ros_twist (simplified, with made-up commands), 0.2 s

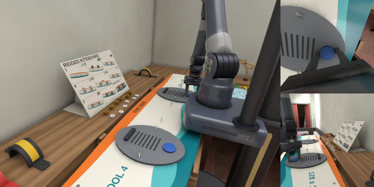R 182 -228 32, 0 0 -100, -88 -47 0, 58. Base. Camera 95 802 477, 36 -84 -42, -91 -41 3

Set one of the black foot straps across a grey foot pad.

twist: {linear: {x: 0.044, y: -0.030, z: 0.094}, angular: {x: -0.02, y: -0.02, z: 0.14}}
gripper: {position: 0.058}
cmd_vel: {linear: {x: 0.000, y: 0.000}, angular: {z: 0.00}}
